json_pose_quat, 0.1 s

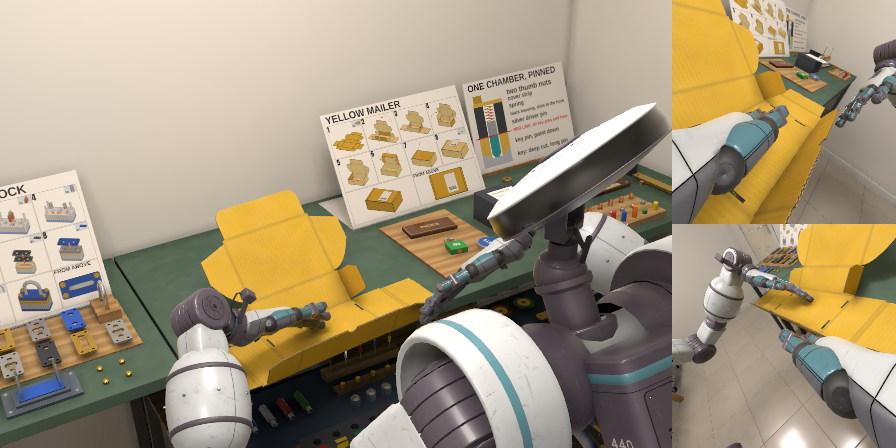R 513 -168 952, -72 41 -57, 64 70 -31, 35, tips 73 128 92, 38 177 119, 6 190 126. L 634 145 902, -55 -51 -66, -74 66 11, 35, tips 73 -128 91, 37 -177 119, 6 -189 126. Base. Camera -561 690 1849, 80 -40 -45, -47 -88 -5
{"right": {"position": [0.513, -0.168, 0.952], "rotation": [0.465, -0.385, -0.797, -0.032], "gripper": 0.035, "thumb": [0.073, 0.128, 0.092], "index": [0.038, 0.177, 0.119], "middle": [0.006, 0.190, 0.126]}, "left": {"position": [0.634, 0.145, 0.902], "rotation": [0.394, 0.393, -0.822, 0.121], "gripper": 0.035, "thumb": [0.073, -0.128, 0.091], "index": [0.037, -0.177, 0.119], "middle": [0.006, -0.189, 0.126]}, "base": [0.000, 0.000, 0.000]}

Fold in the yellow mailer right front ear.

{"right": {"position": [0.553, -0.170, 0.940], "rotation": [0.438, -0.352, -0.827, -0.027], "thumb": [0.072, 0.128, 0.092], "index": [0.038, 0.177, 0.120], "middle": [0.007, 0.190, 0.126]}, "left": {"position": [0.630, 0.145, 0.895], "rotation": [0.413, 0.400, -0.813, 0.091], "gripper": 0.020, "middle": [-0.005, -0.172, 0.141]}}
